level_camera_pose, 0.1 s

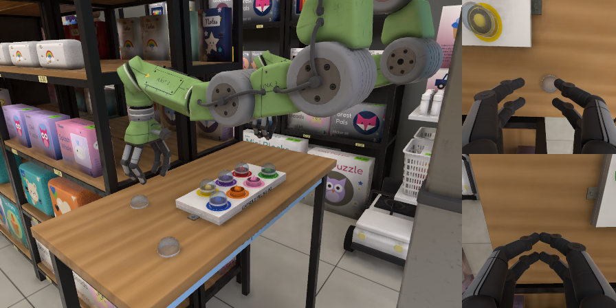R 120 314 1105, 0 100 0, -61 0 -79, 0, tips 18 -5 146, 18 8 146, -18 7 146, -18 -6 146. L -224 317 758, 0 100 1, -61 1 -79, 47, tips 19 32 147, 18 -31 147, -18 -31 147, -18 31 147. Base. Camera 403, -1 33 94, 100 2 0
R530578526500600500439500421000t500500500i500500500m500500500r500500500 L444579440500600501439501421047t500500500i500500500m500500500r500500500 B500500500

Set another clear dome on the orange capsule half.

Rt500503499i500496498m500497499r500503499 L438583437500600501439500421047r500499500
